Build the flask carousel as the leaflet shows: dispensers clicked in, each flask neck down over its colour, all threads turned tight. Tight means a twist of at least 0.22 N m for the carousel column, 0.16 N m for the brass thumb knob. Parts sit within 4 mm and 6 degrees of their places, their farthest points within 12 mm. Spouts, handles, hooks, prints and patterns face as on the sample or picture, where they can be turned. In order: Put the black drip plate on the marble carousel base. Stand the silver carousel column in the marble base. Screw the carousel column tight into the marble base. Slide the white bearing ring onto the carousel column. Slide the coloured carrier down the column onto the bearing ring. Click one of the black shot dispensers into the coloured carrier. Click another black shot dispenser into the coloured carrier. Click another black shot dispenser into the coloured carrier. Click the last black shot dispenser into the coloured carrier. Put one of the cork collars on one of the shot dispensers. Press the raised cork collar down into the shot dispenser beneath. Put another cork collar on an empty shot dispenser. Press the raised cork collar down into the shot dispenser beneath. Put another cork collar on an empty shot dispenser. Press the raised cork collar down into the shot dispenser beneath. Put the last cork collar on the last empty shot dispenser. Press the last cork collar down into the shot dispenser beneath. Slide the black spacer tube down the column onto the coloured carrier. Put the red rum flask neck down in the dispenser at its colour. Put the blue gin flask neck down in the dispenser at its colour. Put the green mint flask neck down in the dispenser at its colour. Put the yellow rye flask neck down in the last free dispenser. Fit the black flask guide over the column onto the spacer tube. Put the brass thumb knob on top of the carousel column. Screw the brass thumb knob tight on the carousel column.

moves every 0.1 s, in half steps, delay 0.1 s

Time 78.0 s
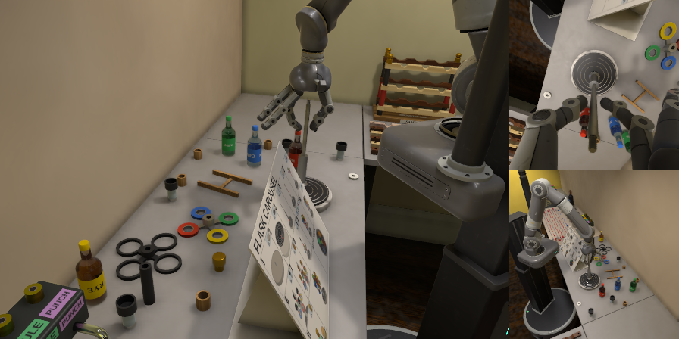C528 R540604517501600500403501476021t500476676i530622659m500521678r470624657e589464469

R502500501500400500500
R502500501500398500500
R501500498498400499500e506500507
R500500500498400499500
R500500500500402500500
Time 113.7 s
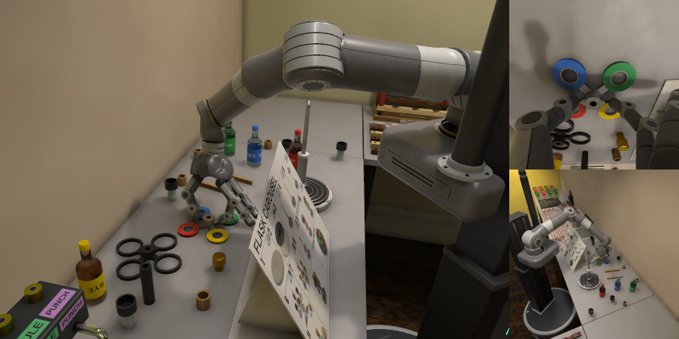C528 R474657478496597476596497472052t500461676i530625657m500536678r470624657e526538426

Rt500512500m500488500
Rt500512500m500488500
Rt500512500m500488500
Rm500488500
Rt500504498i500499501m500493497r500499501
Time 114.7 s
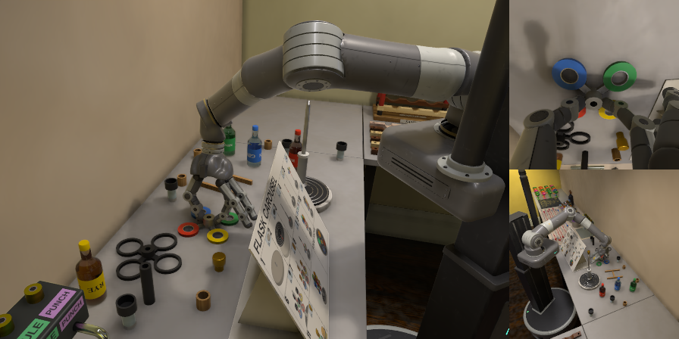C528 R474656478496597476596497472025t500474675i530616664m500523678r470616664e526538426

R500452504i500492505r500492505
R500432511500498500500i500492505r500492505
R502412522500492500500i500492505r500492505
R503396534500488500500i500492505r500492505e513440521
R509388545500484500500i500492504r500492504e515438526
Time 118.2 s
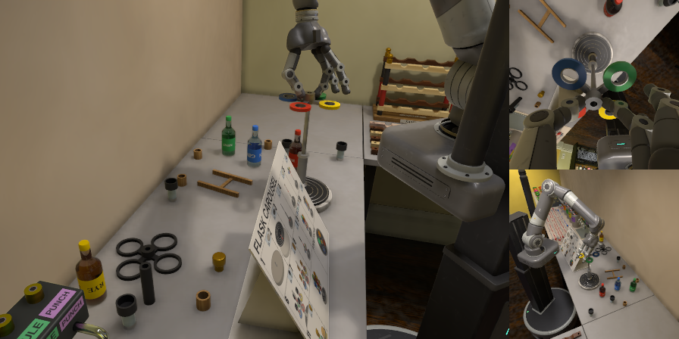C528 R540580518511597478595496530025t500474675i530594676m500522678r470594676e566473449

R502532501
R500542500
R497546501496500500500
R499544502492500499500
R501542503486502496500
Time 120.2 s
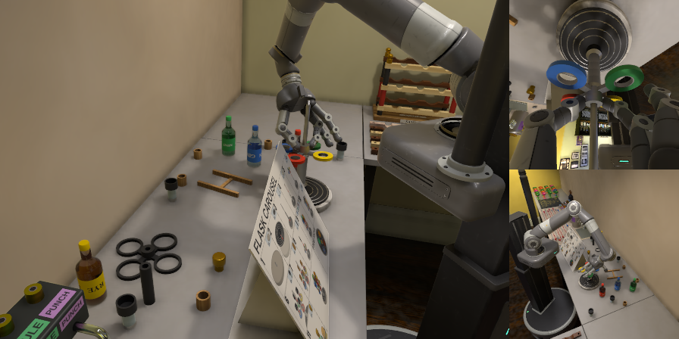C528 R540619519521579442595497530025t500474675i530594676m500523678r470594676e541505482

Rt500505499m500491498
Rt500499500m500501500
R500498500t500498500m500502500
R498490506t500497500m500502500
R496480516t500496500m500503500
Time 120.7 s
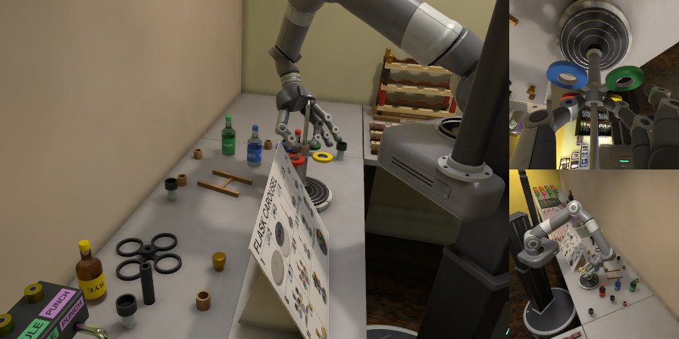C528 R539618519521579442595497530031t500471676i530594676m500526678r470594676e541505482

R493468527t500488500i500513493m500513500r500514493e507496509
R490460539502500501500t500488500i500522488m500513500r500517491
R494462562506496502500r500521488
R498472584510494506500i500513492r500514490
R499492601515490511500i500511492r500512491
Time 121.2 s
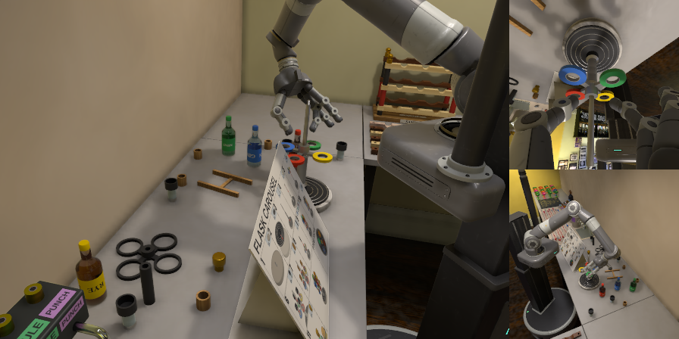C528 R537609534520582446595498533056t500459676i530616664m500539678r470616664e544504488

R496508609519486512500r500508493
R496524609521486511500i500505495r500506495
R495534606521486511500i500502498
R494546604524484510500i500502498e495546537
R493554601524484510500i500503497e495548533
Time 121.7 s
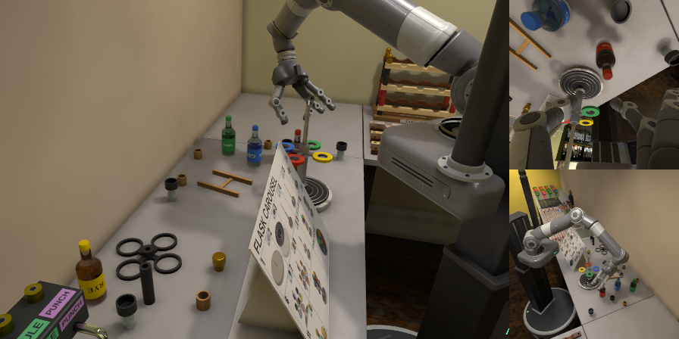C528 R536614561518591462590500544057t500459676i530621660m500539678r470624657e546511498

R491560596524484510500i500504496e498548532
R493564590524486510500i500504496
R493562575518488508500i500503497
R493556558513492505500
R495544537509496504500
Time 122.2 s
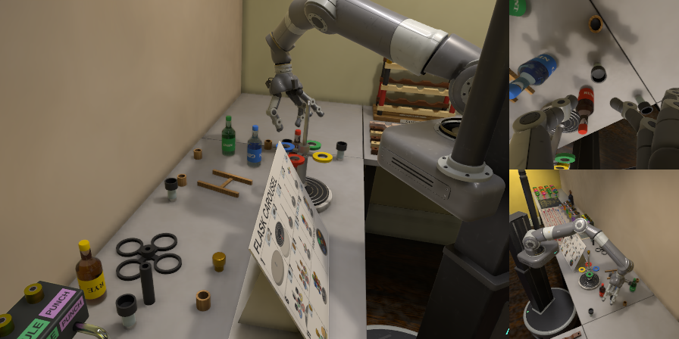C528 R534632587515597482583497556057t500459676i530621661m500539678r470624657e547528510

R499528519
R498514506i500503497
hold
R500500500
Ri500503497
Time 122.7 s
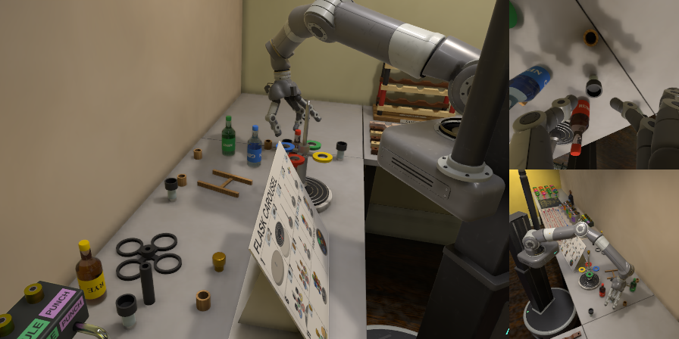C528 R534636589515598484583497556057t500459676i530619662m500539678r470624657e547531512

R500502500
R500512500i500503497
R503522499i500503497
R504534500502500501500i500503497
R503540499
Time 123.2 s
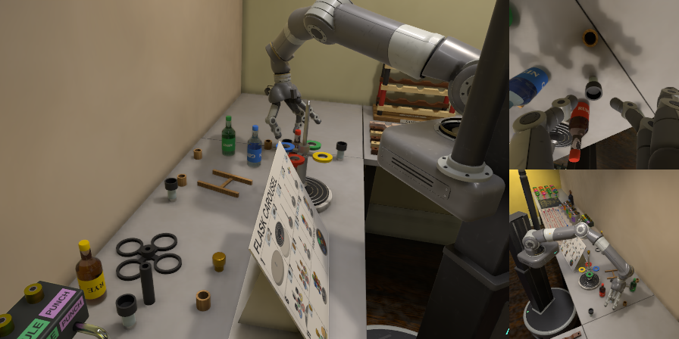C528 R534639589514598484583497556057t500459676i530616664m500539678r470624657e547532512

R503536497i500505496
R503526499i500506495
R503514499
Ri500505496
Ri500505496
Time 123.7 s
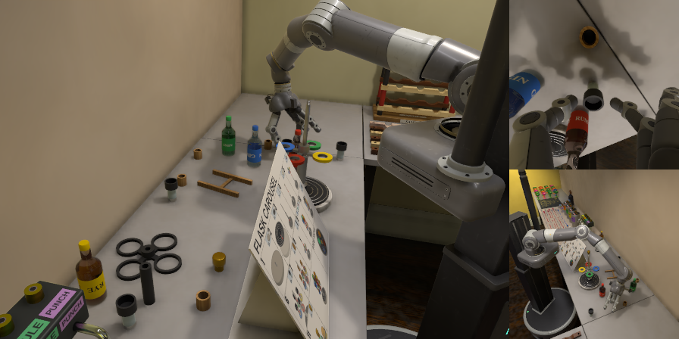C528 R535647589514598485583497556057t500459676i530619662m500539678r470624657e547536513

Ri500505496
Rt500504500i500503497m500495500
Rt500512500m500488500
Ri500502498m500488500
R500500500500498500500t500512500m500487500
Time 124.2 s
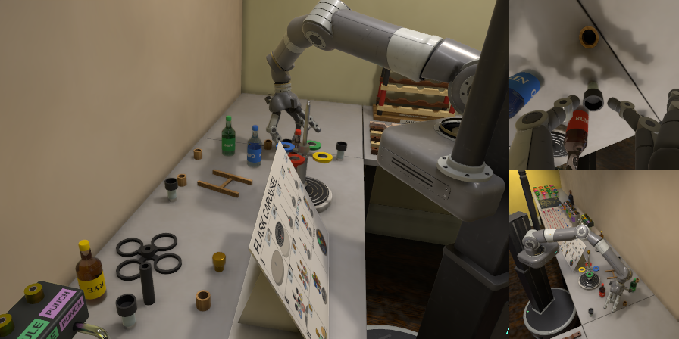C528 R534647589514598485583497556040t500467676i530624657m500530678r470624657e546536513

Rt500512500m500487500
Rt500503499m500493498
Rt500512495i500494505m500478491r500496503
Rt500522491i500493506m500464482r500494505
Rt500526489i500493506m500461480r500492506
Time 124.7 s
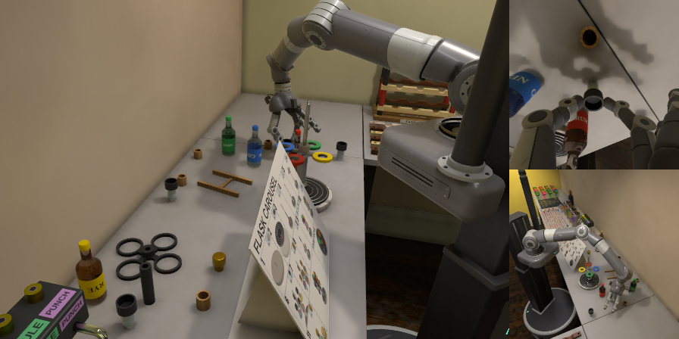C528 R534647589514598485582497557031t500470676i530620661m500525678r470621660e546536513

R500496500t500528489i500492506m500461481r500492506
R500486500i500492506r500492506
R500472500i500492506r500492505
R496452494500498500500i500492505r500492505
R490438487500492500500i500492505r500492505
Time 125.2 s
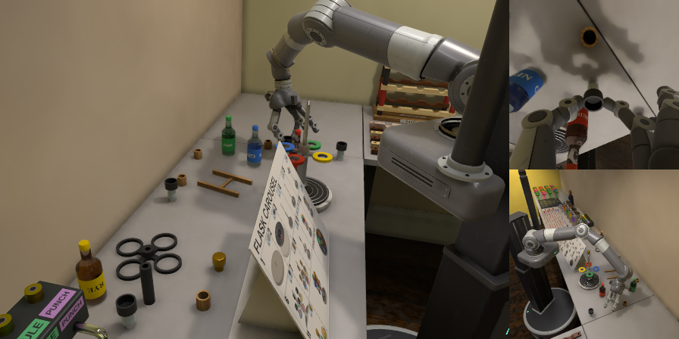C528 R534641588514598485582497557030t500471675i530609669m500525678r470609668e546532512

R484428470501476503500i500493504r500493504e487440458
R479422452501460503500i500493504r500493504
R477416430501448503500r500493504
R479418415501440503500
R482424404500436500500i500497501r500494503
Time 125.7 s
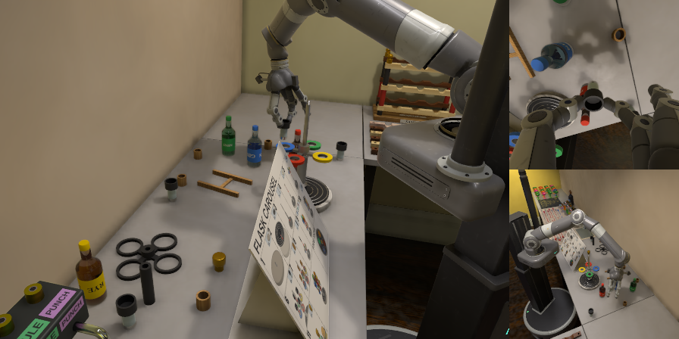C528 R529619574515599493553498585030t500471675i530600674m500525678r470598674e545508493

R485430396501434498500
R490438390502436496500i500497501
R493446387500436496500i500497501
R497454388498440495500
R498462395499448493500
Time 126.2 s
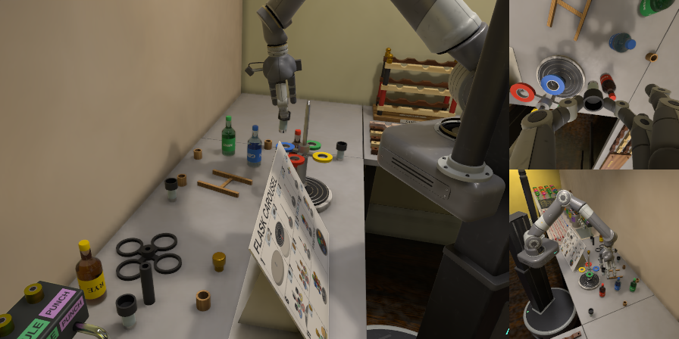C528 R526604547517598504500496600030t500471675i530596676m500525678r470595676e552487471

R499474404499466493500e538458434
R500484416500484496500e529472447
R501502444e513486469
R503518471498500499500e498500488
R500528489
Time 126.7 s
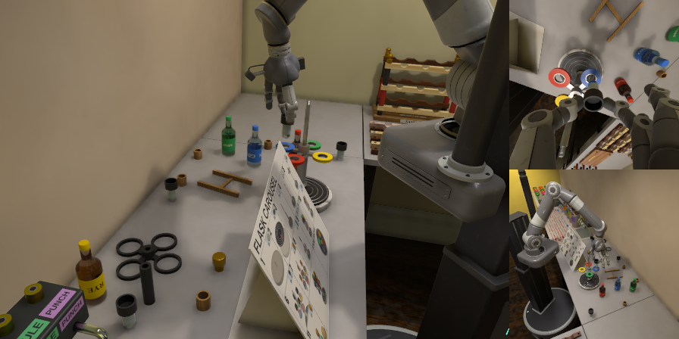C528 R527601525518598508478496597030t500471675i530595676m500525678r470595676e562475455

R499526497
R500514500
hold
R500500500
hold
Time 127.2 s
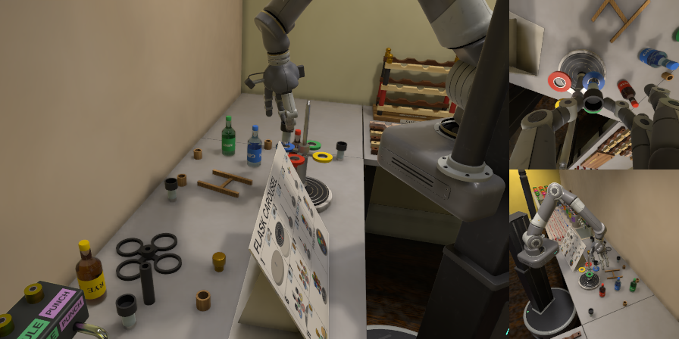C528 R527605524519598508478496598030t500471675i530595676m500525678r470595676e560477456

hold
hold
R499506502501500498500t500535484m500451472
R498514504t500537483m500449470
R498520504
R500526500m500448470
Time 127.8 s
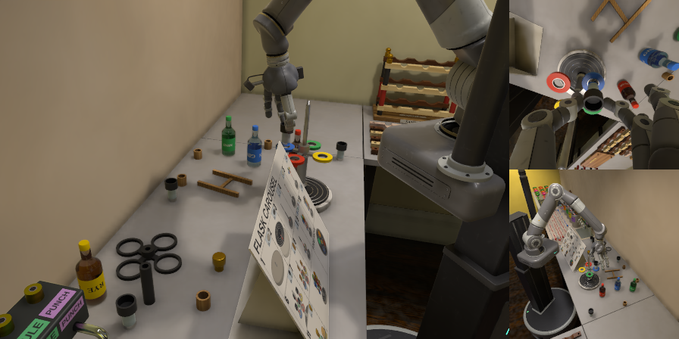C528 R526606525520598508478496598030t500471675i530595676m500525678r470595676e559478456

R500532500
R502536501
R500532500498500499500
R500528500
R502522501
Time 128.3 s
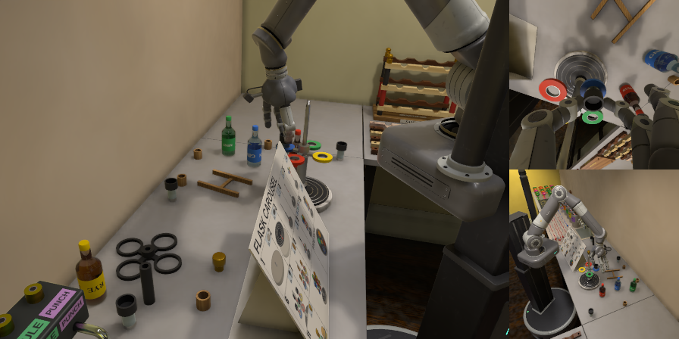C528 R526615525520598507478497598030t500471675i530595676m500525678r470595676e554482458

R502518501500500500500
R500518500499500497500
R500518500
R501522498
R501524498m500447469
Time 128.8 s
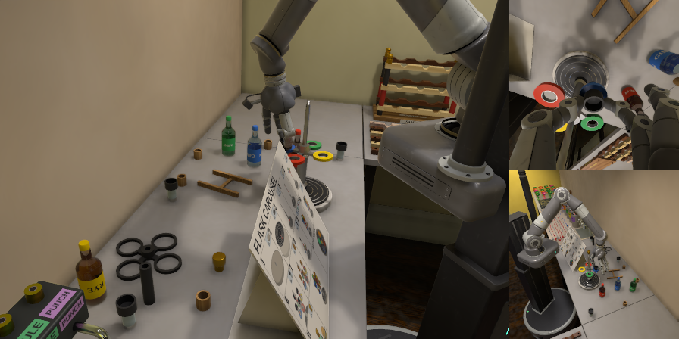C528 R526619525522597507478498598029t500472675i530595676m500525677r470595676e551485460

R501524498
hold
R503514499
R503508499500500500500
R500502500501500503500
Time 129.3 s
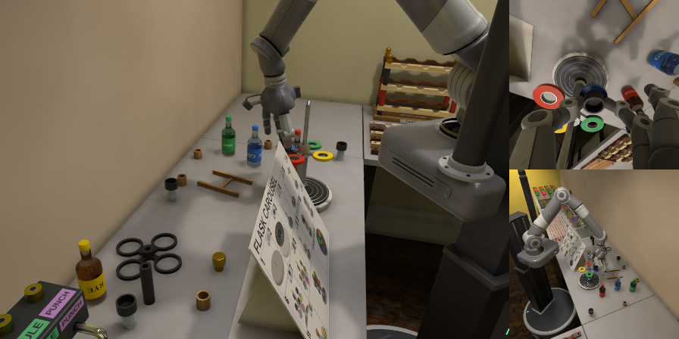C528 R526619525521597507478498598029t500472675i530595676m500525677r470595676e551485459

R500498500
R500498500
hold
hold
R500504500t500540480m500443462
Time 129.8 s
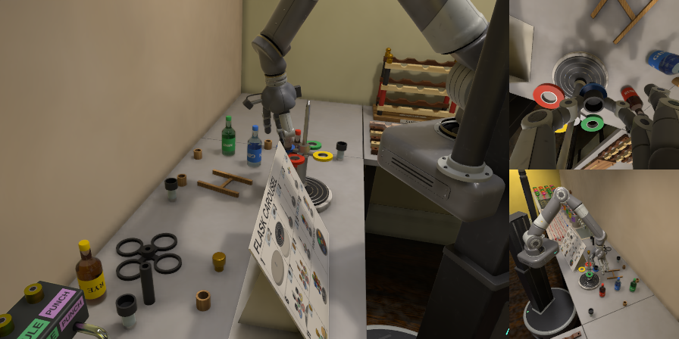C528 R526619525520598507479497598029t500472675i530595676m500525678r470595676e552484459

R502510501m500441461
R502516501499500497500t500541479
R502522501
R502526501
R502530501499500497500
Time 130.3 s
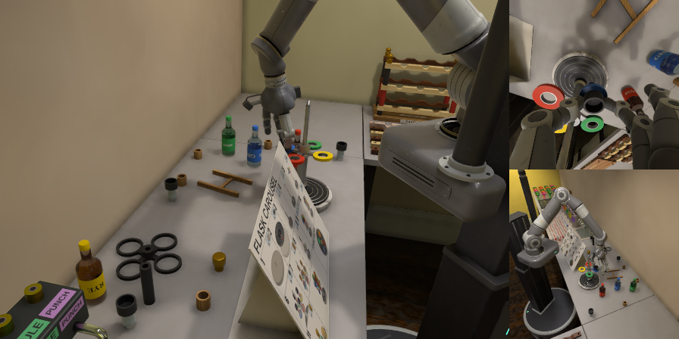C528 R526620525521598507478497598029t500473674i530595676m500525677r470595676e551485460

hold
R502524501
R502516501
R502508501499498502500
R502498501501498503500
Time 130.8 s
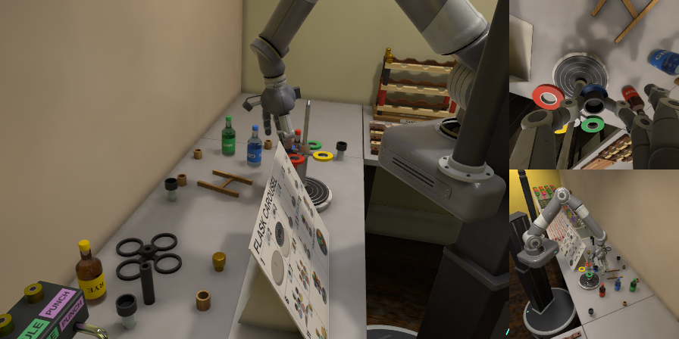C528 R526620525521597507478498598029t500473674i530595676m500525677r470595676e551485460

R501492503501500503500
R501492503
hold
hold
hold
Rt500522492m500466485
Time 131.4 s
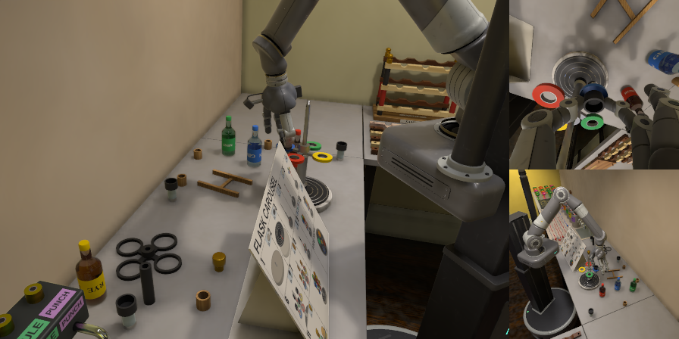C528 R527619525520598508478497598030t500472675i530595676m500525678r470595676e552484459

R500498500500498500500t500501500m500499500
Rt500499500m500501500
R500498500t500498500m500502500
R500488500t500497500m500502500
R498476499t500492500i500508496m500508500r500509496
R496464500t500486500i500517491m500512499r500519490e512488488
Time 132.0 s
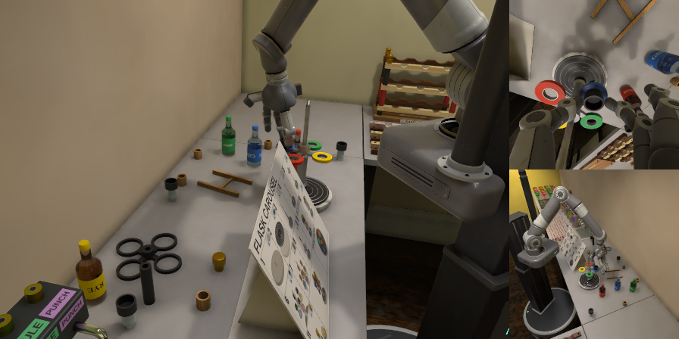C528 R526616525520598508478497597040t500467675i530596675m500530678r470596675e554482459

R496458505t500490501i500517490m500509500r500520488
R502466527500502500500t500495501i500516489m500505500r500516489
R510478554i500514490r500512490
R524488584498502506500r500509493
R539496599497502512500i500506495
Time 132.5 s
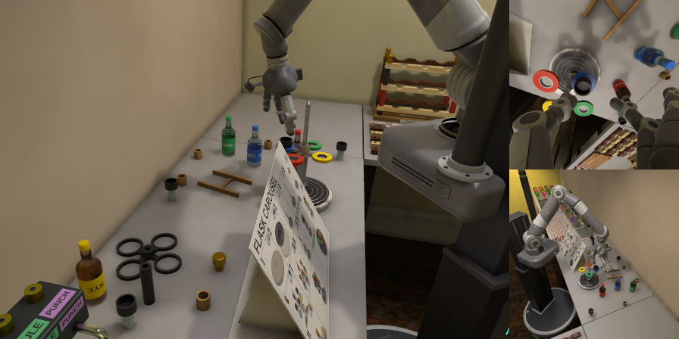C528 R528608536518598507479497598058t500458676i530622659m500539678r470621659e556481464

R555504603498502516500i500502498r500503498
R564510600498502521500i500502498
R573516595497502523500i500504496
R582522588497502523500
R587528577497504523500e548504578
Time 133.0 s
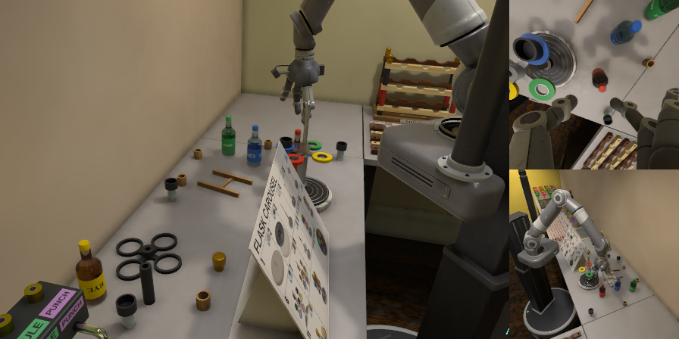C528 R546612563500600503481497598058t500458676i530622660m500539678r470625657e567480487

R588532569497504523500i500503497e547510576
R589536561497502523500e556514580
R594540556498502521500
R598546551498504521500
R598552545496504520500i500503497
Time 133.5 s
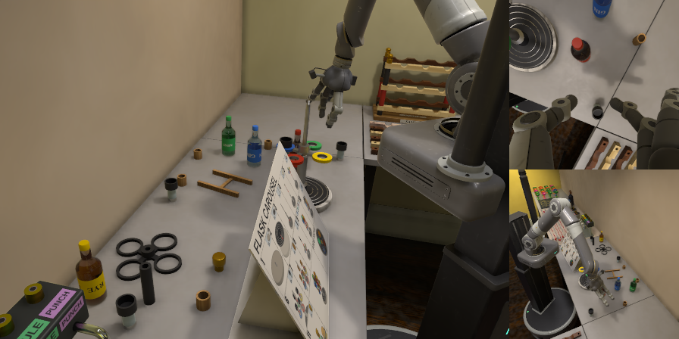C528 R568621579483598501484497599058t500458676i530621660m500539678r470625657e578484504

R585556535498502514500
R568554524
R543544511501502503500i500503497
R520532504
R506518500i500503497
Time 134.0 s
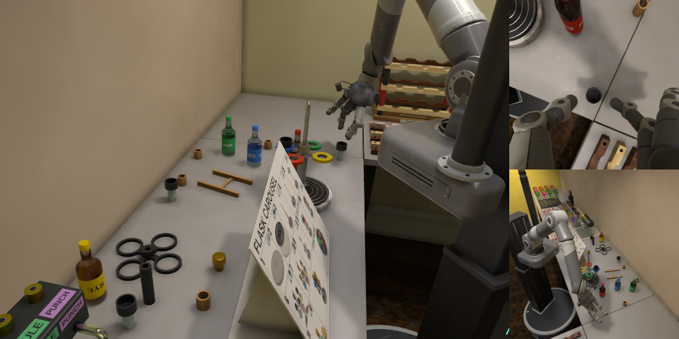C528 R586634586474596499486497599058t500458676i530619662m500539678r470624657e593493522

Ri500503497
Ri500503497
Ri500503497
R500500500i500503497
R497510501
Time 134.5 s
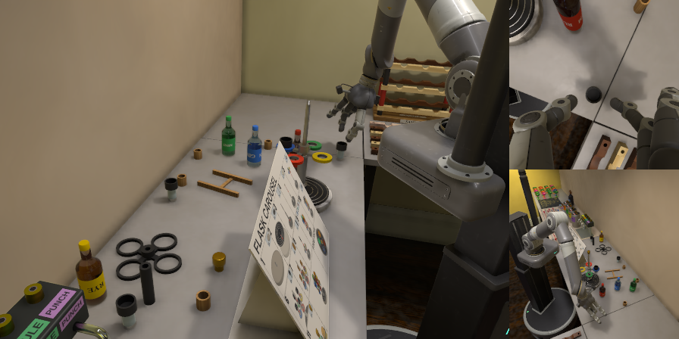C528 R587636586474596500486496599058t500458676i530617664m500539678r470624657e594494523

R497522501i500505496
R497532503i500506495
R495540502i500505496
R494538500i500505496
R496530500500500500500i500505496
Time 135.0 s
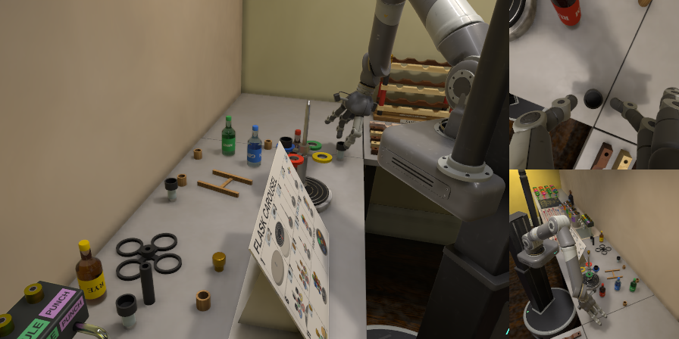C528 R585645586474596499486497599058t500458676i530620661m500539678r470624657e593500527

R500516500i500505496
R500506500
hold
hold
R500500500500498500500t500503500m500497500
Rt500511500m500489500
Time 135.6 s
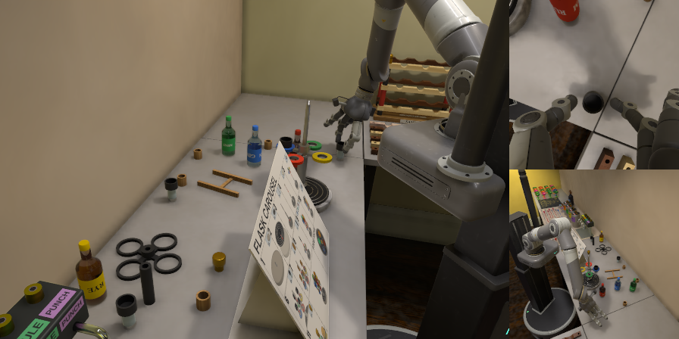C528 R585647587474597499486497599058t500458676i530623659m500539678r470624657e594501528

Rt500512500m500488500
Rt500513500m500488500
Rt500513500m500488500
Rm500492500
Rt500509497i500500499m500485495r500498501
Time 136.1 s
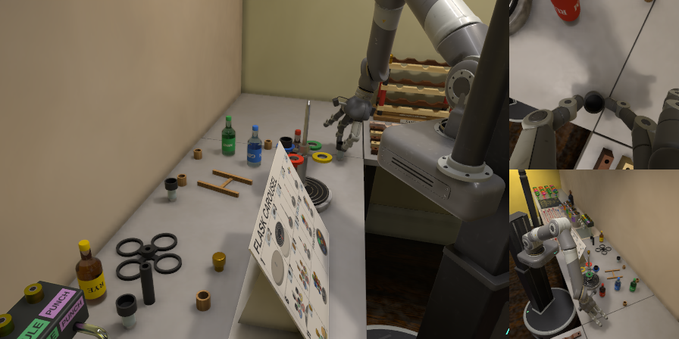C528 R585647587474597499485497599033t500471677i530623659m500527679r470624657e594501528

Rt500517492i500497503m500469486r500495504
R500498500t500525488i500493505m500458478r500493506
R500486500i500492506m500460480r500492506e492492492
R499474497t500528489i500492506m500459481r500492506
R495460491i500492505m500459480r500492506
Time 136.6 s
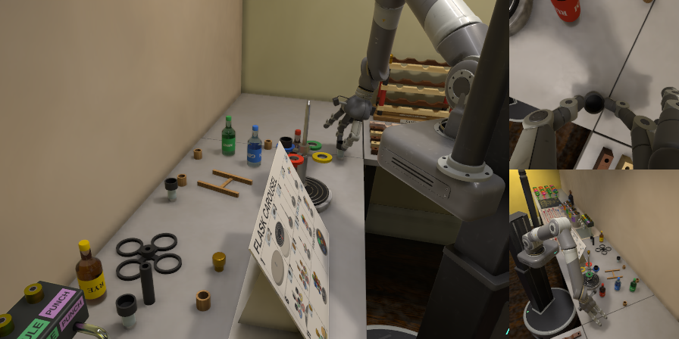C528 R585646587474596499485497599030t500472676i530615665m500525678r470617663e593501528

R492446482i500492505r500492505
R479432461500502500500i500493505r500492505
R466424440500504500500i500492505r500492505
R457420426500506500500i500495503r500492505
R453424420498506499500i500501499r500493504
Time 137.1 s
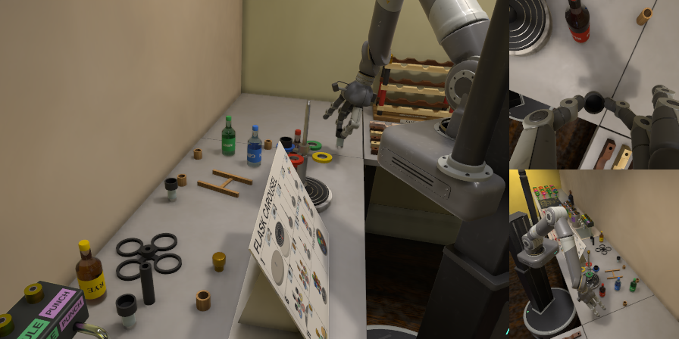C528 R581630578474596500487496599030t500472676i530604672m500525678r470605671e591487515

R448430416498506499500i500501499r500496502
R445434414498506499500i500499500
R441438413498506499500i500497501r500498500
R439442412497506501500i500496502
R439448412497506501500t500527489i500496502r500497501
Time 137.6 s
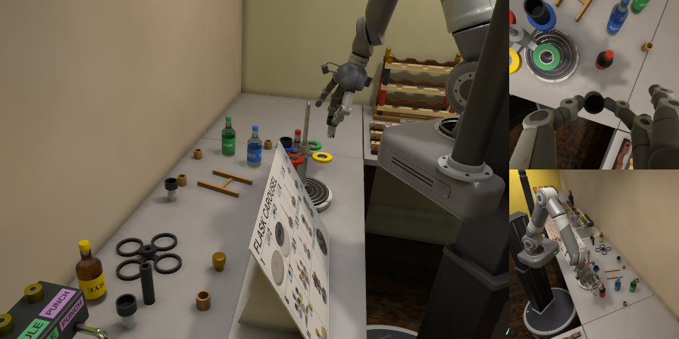C528 R566610555474597502493496600030t500472676i530601674m500525678r470598675e591469489

R439452412498506499500
R445464423
R454478438i500498501r500499501
R470500462
R484518480
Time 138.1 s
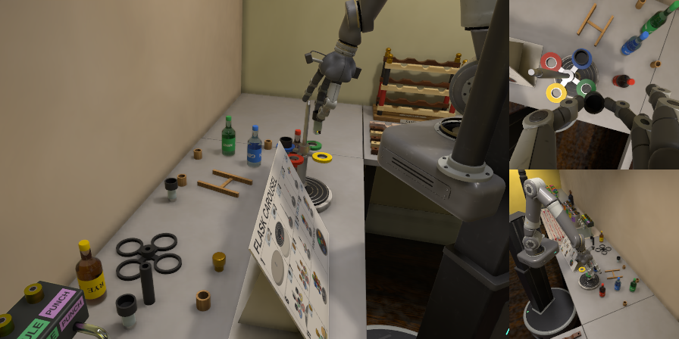C528 R551599533474597503497496600030t500472676i530597676m500525678r470595676e598461469

R494526493
R500526500
R502516501
hold
hold
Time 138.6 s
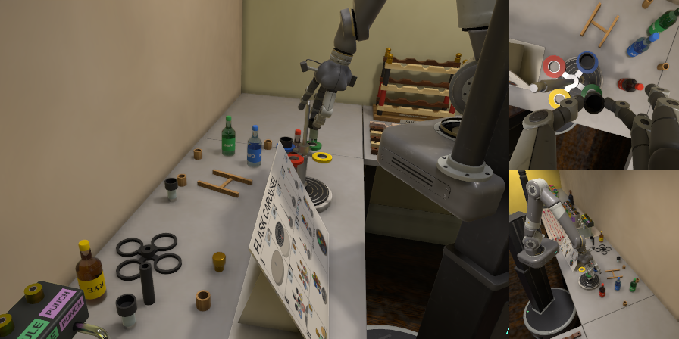C528 R549605530474597502497497600030t500472676i530596676m500525678r470595677e595462472

hold
R499504497t500531486m500454475
R498512495t500536483i500499500m500448469
R499518497t500537483m500447468
R500522500i500499500m500446468e480508507
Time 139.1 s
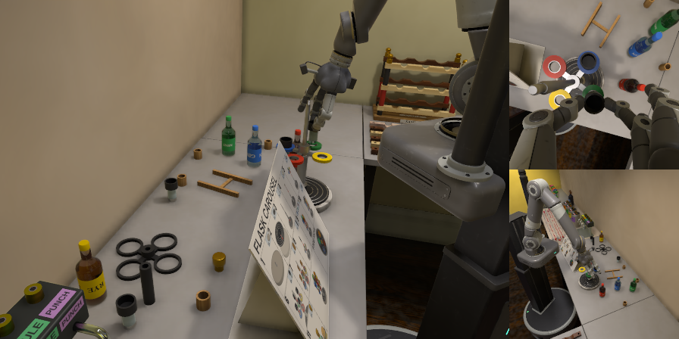C528 R548607529474597502497497600029t500472675i530595676m500525678r470595677e594462472

R500530500e476510512
R498534499e478512521
R500534500
R502530501
R500524500
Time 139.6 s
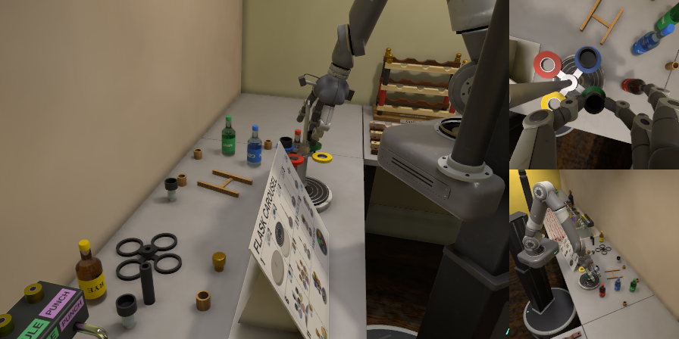C528 R548615530474597502497497600029t500472675i530595676m500525678r470595677e588466477

R500518500
R501516498
R501516498499500502500
R501518498
R501524498497500501500
